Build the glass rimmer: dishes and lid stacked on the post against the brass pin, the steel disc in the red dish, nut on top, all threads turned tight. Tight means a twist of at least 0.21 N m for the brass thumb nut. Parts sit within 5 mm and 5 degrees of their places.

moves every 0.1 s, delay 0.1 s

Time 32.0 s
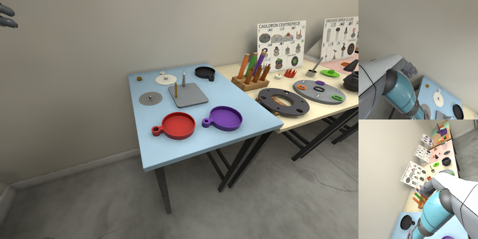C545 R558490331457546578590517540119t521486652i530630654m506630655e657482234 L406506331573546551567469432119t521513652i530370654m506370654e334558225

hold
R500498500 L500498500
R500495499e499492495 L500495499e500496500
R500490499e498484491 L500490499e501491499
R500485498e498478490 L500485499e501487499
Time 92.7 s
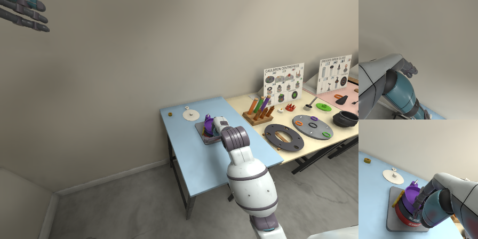C545 R548645365504595531510469595000t523551651i532570654m509569653e581661231 L403513357573546551567469433119t521514652i530370654m506370654e338567248

hold
hold
R500501500
hold
Rt500514494i499490496m499492496
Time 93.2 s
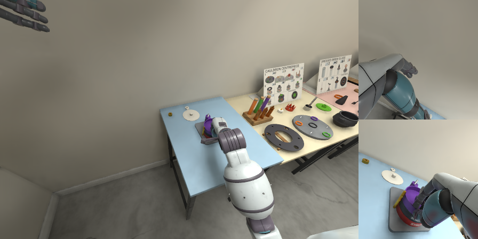C545 R547646365504595532512468594000t522550651i533570654m508569653e579661230 L403513357573546551567469433119t521514652i530370654m506370654e338567248

Rt500505498i500497499m500497499
R500500500t500499500i500501500m500501500
hold
Rt500499500
Rt500499500i500501500m500501500
R500498500t500497500i500503500m500503500
R500494500t500491501i500507500m500508500
R500488500t499489502i500508500m500508501
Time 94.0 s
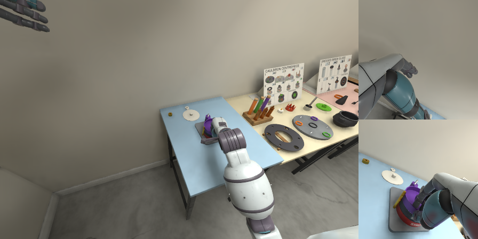C545 R547645364504595532512468594006t522547651i532574654m509573654e579661230 L403513357573546551567469433119t521514652i530370654m506370654e338567248

R500480501i501505501
R499475502i501502500
R496475509t500498501i501500500e498497528
R493480516e496496531
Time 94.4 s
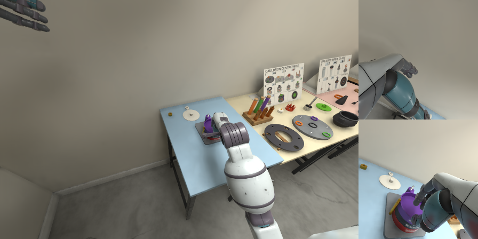C545 R546635366504595532512468594023t521537653i533580654m509580655e579660239 L403513357573546551567469432119t521514652i530370654m506370654e338567249

R493487517t500499500
R494492512
R497497506
hold
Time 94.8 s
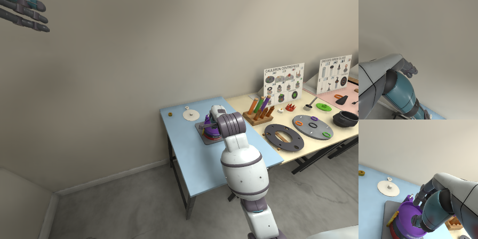C545 R544631371504595532512468594024t521536653i534580655m509580655e577659247 L403513357573546551567469433119t521514652i530370654m506370654e338567248

hold
hold
hold
Rt500495501i500507502m500496497
Rt500480503i497523504m499482483
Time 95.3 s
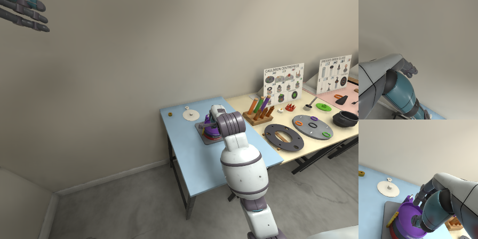C545 R544631371504595532512468594024t521536653i534580655m509580655e576659247 L403513357573546551567469432119t521514652i530370654m506370654e338567248

Rt500468502i493536501m499478462
Rt500459497i490537496m499482451
Rt500470496i491525495m501493461
Rm501500481
